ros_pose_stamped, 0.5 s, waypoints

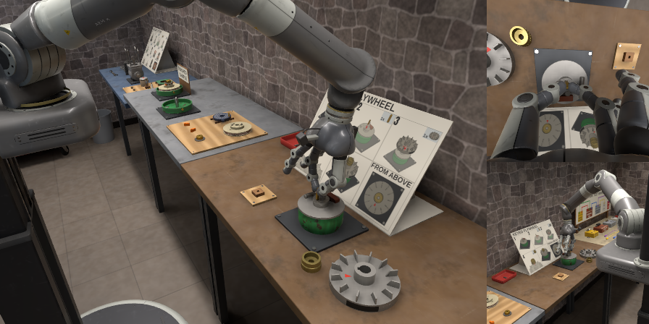R 607 -296 121, -17 10 -98, -1 99 10, 2, tips 0 -15 176, 30 95 176, 0 10 177, -30 105 172. Base. Camera 135 -928 606, 35 81 -47, 90 -43 -6
pose: {position: {x: 0.6068, y: -0.2957, z: 0.1208}, orientation: {x: 0.012, y: -0.995, z: -0.052, w: 0.084}}
gripper: {position: 0.0015}
thumb: {thumb_x: 0.0000, thumb_y: -0.0149, thumb_z: 0.1755}
index: {index_x: 0.0303, index_y: 0.0947, index_z: 0.1764}
middle: {middle_x: 0.0000, middle_y: 0.0099, middle_z: 0.1774}
ring: {ring_x: -0.0303, ring_y: 0.1051, ring_z: 0.1722}
base: {forward: 0.0000, left: 0.0000, turn_left: 0.000}

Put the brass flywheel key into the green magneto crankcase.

pose: {position: {x: 0.6023, y: -0.2969, z: 0.1200}, orientation: {x: 0.015, y: -0.998, z: -0.053, w: 0.022}}
gripper: {position: 0.0000}
thumb: {thumb_x: 0.0000, thumb_y: -0.0086, thumb_z: 0.1733}
index: {index_x: 0.0303, index_y: 0.0941, index_z: 0.1759}
middle: {middle_x: 0.0000, middle_y: -0.0026, middle_z: 0.1721}
ring: {ring_x: -0.0303, ring_y: 0.1076, ring_z: 0.1705}
base: {forward: 0.0001, left: 0.0000, turn_left: 0.000}
